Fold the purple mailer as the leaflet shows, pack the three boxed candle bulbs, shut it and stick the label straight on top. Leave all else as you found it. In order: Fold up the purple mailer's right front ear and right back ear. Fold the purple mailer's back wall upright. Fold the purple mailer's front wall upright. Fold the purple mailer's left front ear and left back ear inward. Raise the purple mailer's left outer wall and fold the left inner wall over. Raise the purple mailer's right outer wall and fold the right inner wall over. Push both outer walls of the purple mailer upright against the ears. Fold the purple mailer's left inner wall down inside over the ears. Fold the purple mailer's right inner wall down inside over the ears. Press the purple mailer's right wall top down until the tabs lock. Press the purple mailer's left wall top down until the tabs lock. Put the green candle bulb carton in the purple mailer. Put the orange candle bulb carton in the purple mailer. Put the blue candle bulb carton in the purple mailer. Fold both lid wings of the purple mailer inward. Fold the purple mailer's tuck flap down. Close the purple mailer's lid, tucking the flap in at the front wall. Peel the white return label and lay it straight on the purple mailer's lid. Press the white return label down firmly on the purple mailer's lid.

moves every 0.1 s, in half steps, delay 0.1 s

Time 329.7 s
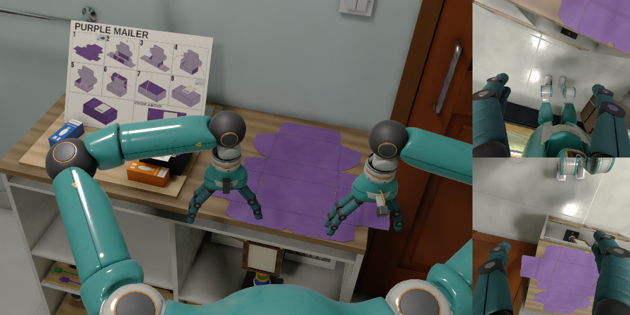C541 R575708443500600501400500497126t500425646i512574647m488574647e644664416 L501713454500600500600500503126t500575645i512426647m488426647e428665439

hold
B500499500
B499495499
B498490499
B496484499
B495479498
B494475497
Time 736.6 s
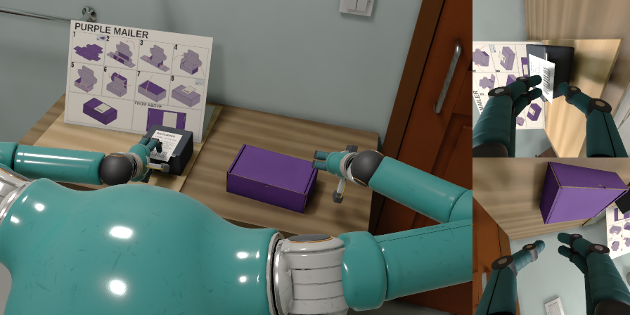C541 R564706491487562577403475504019t500481645i512518647m488518647e608652383 L456723512523553581485585449024t500520646i512478646m488479647e370679455

Lt500494500i500504500m500505500
Lt500494500i500504500m500505500
Lt500494500i500504500m500505500
L500500500t500494500i500504500m500505500
Lt500494500i500504500m500505500
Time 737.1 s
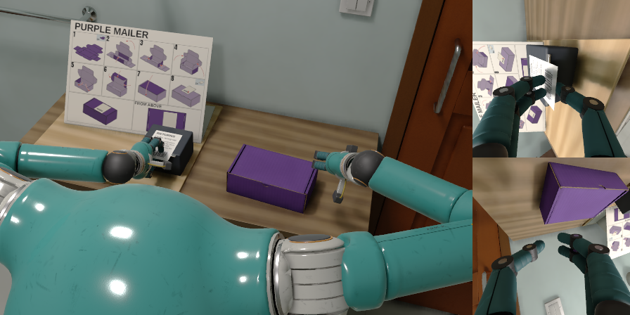C541 R564706491487562577403475504019t500481645i512518647m488518647e608652383 L457723515523553582486585449009t500511646i512483646m488486647e370679456

Li500504500m500505500
Li500504500m500505500
Li500504500m500500499
Li500504500m500500499
Li500505500
Lt500496498i500501499m500505499
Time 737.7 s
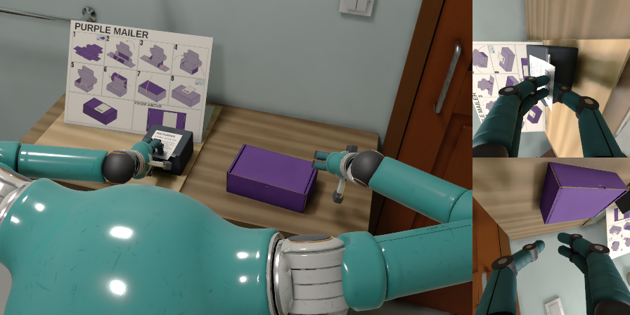C541 R564706491487562577403475504019t500481645i512518647m488518647e608652383 L457723515523553582486585449001t500507646i512489647m488489647e370679456

Lt500492496i500503498m500507498
Lt500489495i500506497m500509497
Lm500508497
Lt500491496
L500500500
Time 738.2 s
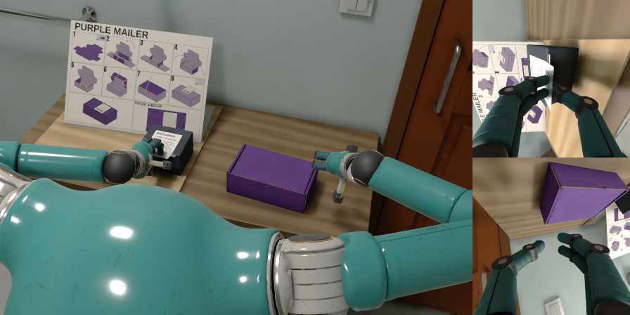C541 R564706491487562577403475504019t500481645i512518647m488518647e608652383 L457723515523553582486585449000t500505645i512489646m488490647e370679456

L501488502
L501474504
L502460507m500508497
L503450511
L504444516e502464515
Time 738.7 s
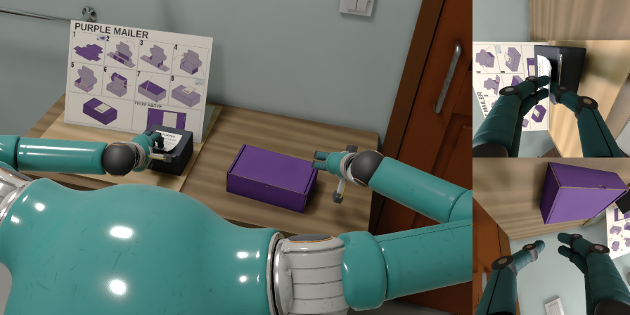C541 R564706491487562577403475504019t500481645i512518647m488518647e608652383 L457717516523553582486585449000t500504645i512490646m488491646e370677457

L506444516e502462517
L505442518
L505442518
L505440518
L504446516
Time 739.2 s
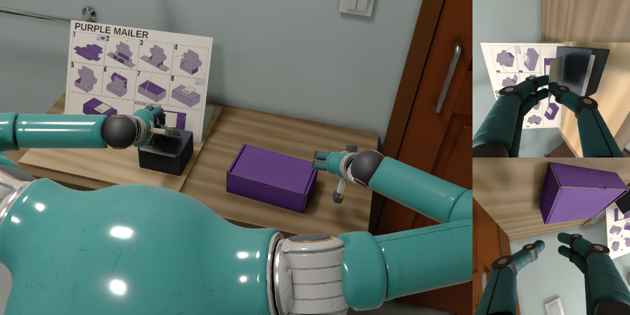C541 R564706491487562577403475504019t500481645i512518647m488518647e608652383 L458701520523553582485585449000t500504645i512490646m488491646e371668461

R500500500 L502468509
L501488502
L500500500
hold
R503498503499500502500t500495500i500505500m500504500 L506500500
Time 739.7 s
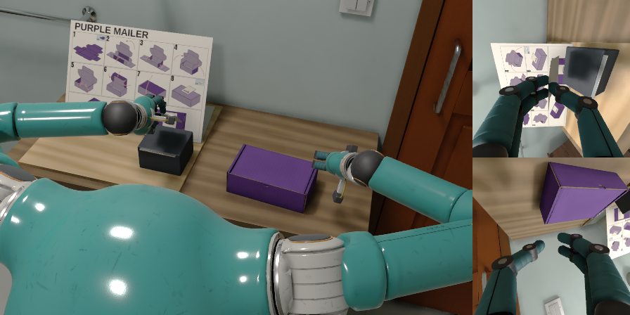C541 R564706491487562577403475504019t500481645i512518647m488518647e608652383 L459695522523553582485585449000t500504645i512490646m488491646e372664462

R519494515492498508500t500487500i500513500m500512500 L540506490502502499500t500494497i500507497e531512515
R535488532486494513500m500512500 L578510482504506499500e561526527
R542482543483494516500e493472527 L600512478506506500500e582536533
R535484545482494520500e491496533 L602514476506506500500e590536529
R523480544482494520500 L602510474506506500500e593532524
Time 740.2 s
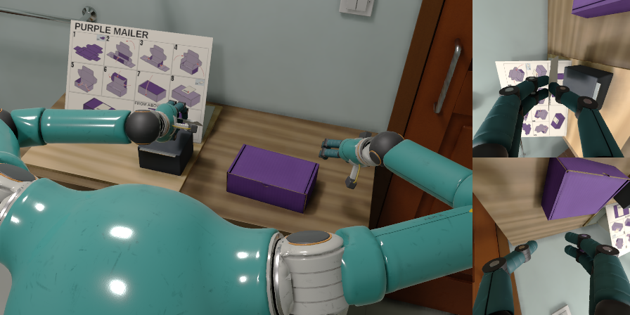C541 R571703498479568570406466504043t500469645i512530647m488530647e608647387 L475698518526550582484586452000t500504645i512490646m488491646e383669467

R514480541482492520500 L602508476504506499500e595526518
R502486538482492520500 L602512476504506499500e596524512
R490490537484492520500 L602512476e596520506
R478496533486492521500 L600514476504504501500e598516500
R469502529486494521500 L602514476e597514495
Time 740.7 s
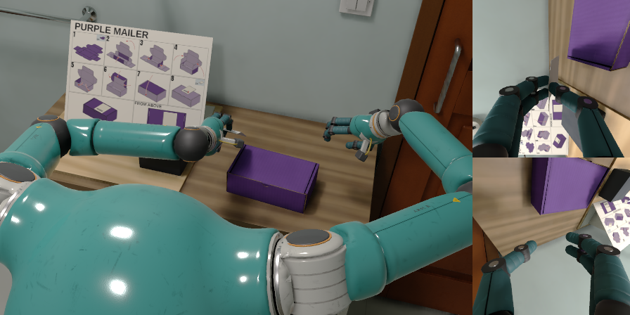C541 R571699508461572557414449505045t500468645i512531647m488530647e603650399 L503700512530547583482588456000t500504645i512490646m488491646e408676471

R462512525485494523500 L600518476502504501500e596512489
R461516522485492523500 L598518475502504501500e592510484
R466524520488492522500 L587514478e582506481
R471530515488492520500 L571516482502502501500e567504481
R481522509492496512500 L542508489
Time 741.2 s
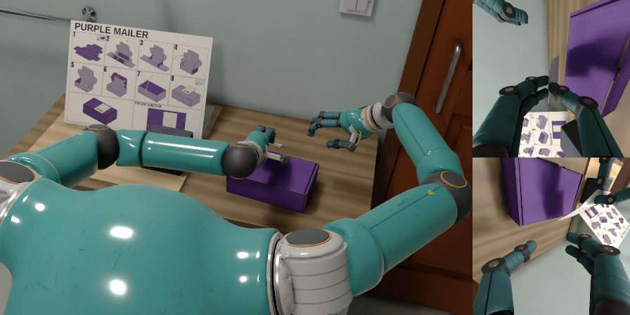C541 R562704514442569544426433507045t500468645i512531647m488530647e594658412 L528705506531546583480589458000t500504645i512490646m488491646e434679468

L516502496501502498500
R498502499500500500500
L498502499
hold
hold
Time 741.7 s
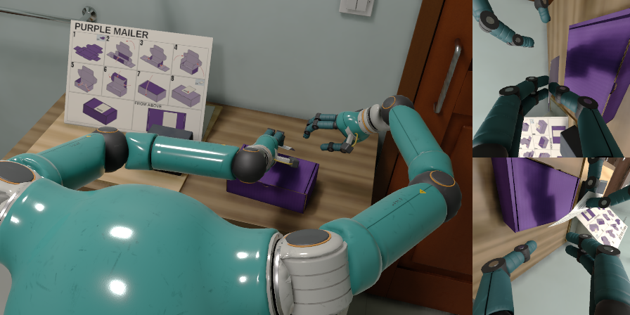C541 R560706515439567542428431507045t500468645i512531647m488530647e591660416 L532705505532545583481589459000t500504645i512490646m488491646e439679466

Lt500495498m500508497
L498500501
hold
hold
hold
R477504508t500507500i500492500m500492500 L501512502
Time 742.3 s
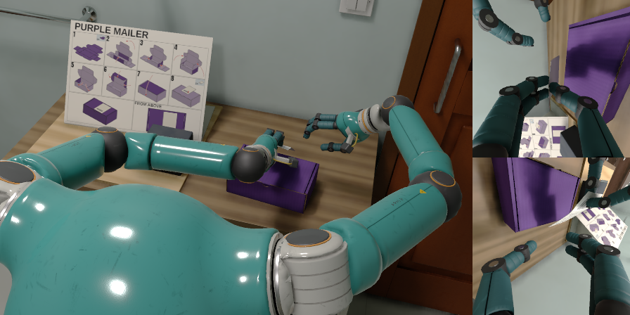C541 R560706515439567542428431507045t500468645i512531647m488530647e591660416 L532706505532545583481589459000t500504645i512490646m488492646e438679466

R453508518t500512500i500488500m500488500 L501526504503502497500t500496498i500506497m500506497
R442512523i500488500m500488500 L501532504504502495500i500505498
R446510524t500512500i500487500m500488500 L498528506501502496500m500505498
R451510520t500502499i500498499m500498499 L500522500494502500500t500496499i500504499
R459512514t500504499i500496499m500496499 L497518495486500505500t500497499
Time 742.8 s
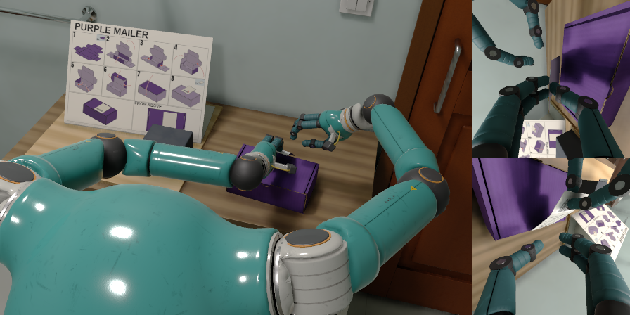C541 R549708519439567542428431507021t500480645i512519647m488519647e587662420 L532711506534543583482590461000t500505645i512490646m488492646e437683465

R462514510t500501500i500499500m500499500 L498516493484500506500m500504498
R462514510t500504500i500496500m500497500e484502512 L498516493481500507500i500504498
R466518509t500503499i500496499m500497499e486504513 L498518493481500507500
R473520507t500499500i500499500m500500501e487508509 L498516493481500507500
R482528503t500502500i500498500m500498500e490514506 L498518493481500507500
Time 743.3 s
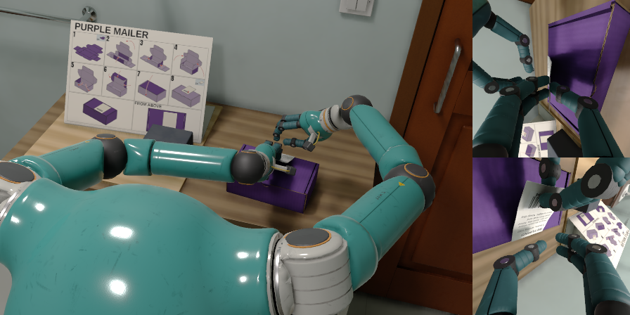C541 R538711522439567542428431507012t500485645i512514646m488515646e582663424 L531716504532557576478582448000t500505646i512490646m488491646e438683465

R489526501t500501501i500500501m500499501e491514502 L498514493482500505500
R494534498t500501500i500499500m500499499e494518500 L498518493481500507500
R499530498t500500501m500499500e494518498 L497516495482500505500e506490502
R499528498e494516498 L499510496489500503500
R500520500e494512498
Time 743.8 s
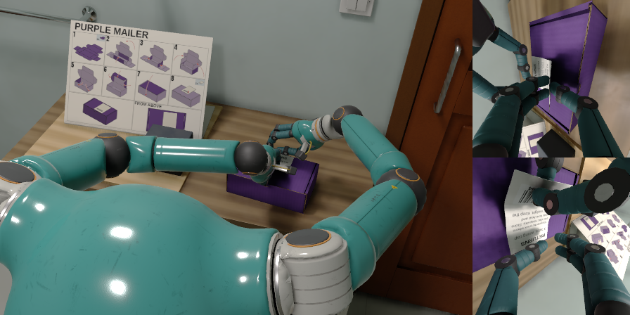C541 R535720522439568542428431507010t500486645i512513646m488513646e580668425 L530722502528571565473571435000t500505646i512490646m488491646e439682465

R499526498e494512500
R500522500
R500522500
R499526498
R497522497t500494502
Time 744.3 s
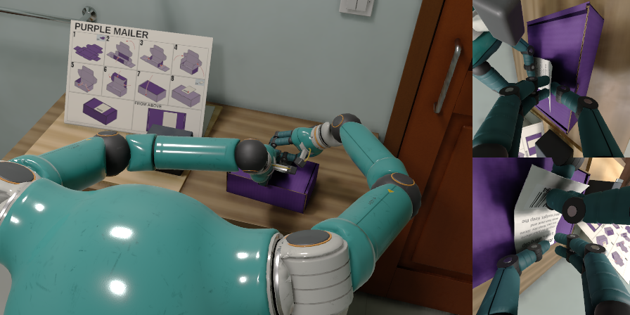C541 R536724522439567543428431507005t500491643i512513646m488513646e578670425 L530722502528572564473570434000t500505646i512491646m488491646e439681465

Rt500491504
Rt500488505
Rt500487505
Rt500485506
Rt500483506
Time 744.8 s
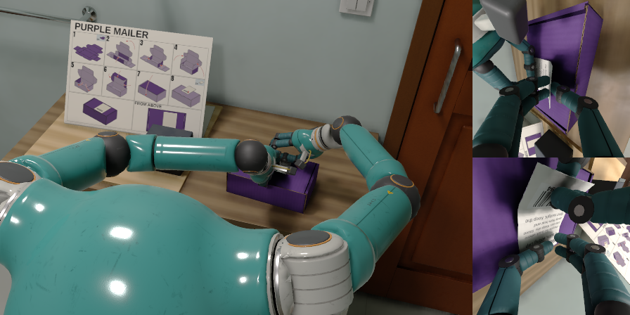C541 R536725522439567543428431507001t500494641i512513646m488513646e578671425 L530722502528572564473570434000t500505646i512491646m488491646e439681465

Rt500482507 L501496502
Rt500481507 L501496504
Rt500480507
Rt500478507
Rt500477507
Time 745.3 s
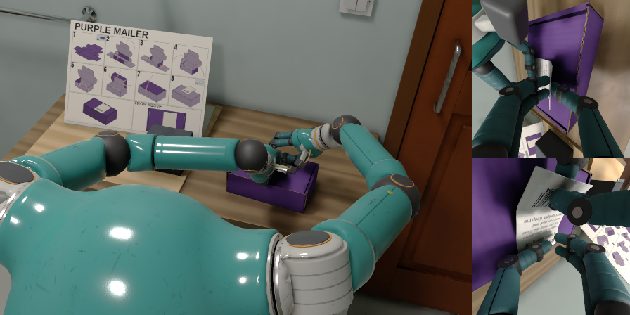C541 R536725522439567543428431507003t500492643i512513646m488513646e578671425 L530721502528572564473570434000t500505646i512491646m488491646e439681465

Rt500477507
Rt500476507 Lt500498499i500501499m500502499
Rt500476507 L499496502t500499500i500501500m500501500
Rt500475507 Lt500502500i500498500m500498500
Rt500474507 L499496498t500503500i500497500m500497500
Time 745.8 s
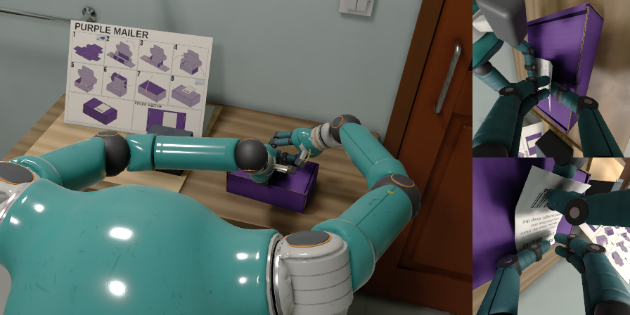C541 R536724522439567543428431507005t500490644i512513646m488513646e578671425 L530721502528572564473570434000t500505646i512490646m488491646e439681465

Rt500473506 L496498493t500504500i500496500m500496500
L495498486t500509499i500494500m500495500
R498526499498500499500t500472506 L491498479t500509498i500497500m500498500
Rt500471506 L490496468t500508498i500500501m500499500
L489496458t500506498i500501501
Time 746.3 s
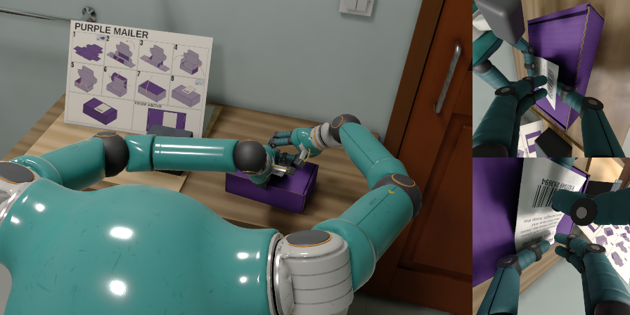C541 R535724522439567542429430507006t500490644i512513646m488513646e579671425 L529721501527571564473570434011t500514646i512485646m488486646e438682465

Rt500470506 L487496449
Rt500469507 L490496454t500502499
R504526495 L493498481499500502500t500499500
L500502500t500497501
Lt500497501
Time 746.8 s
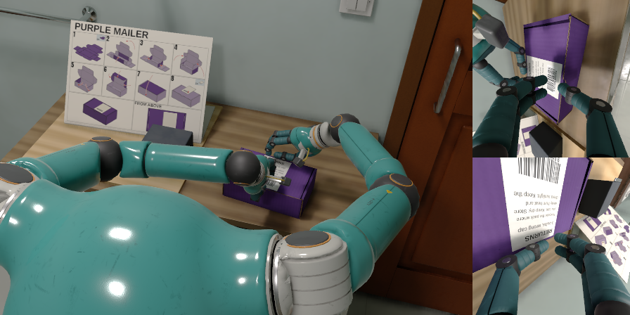C541 R535723523439566543429430507008t500487645i512513646m488513646e578671425 L526720491528571564473570434016t500519645i512486647m488486646e436684465

hold
hold
Rt500473505 Lt500499500
L503504503
hold
hold
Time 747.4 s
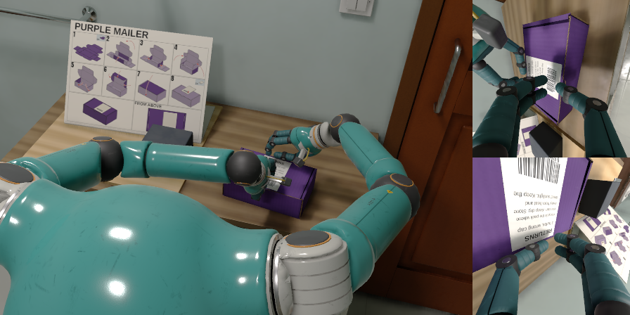C541 R535723523439566543429430506008t500487645i512513646m488513646e578671425 L526721491528572564472570434012t500515645i512486647m488486646e436684465

hold
R497494497t500464503i500509500m500509500 L489486495t500508500i500491500m500491500
R488466492497500497500t500458501i500512500m500512500 L473472486t500509500
R480470474495504488500t500461499 L455472490e460490516
R474492451491508479500t500475498e538444481 L440482498e444492516
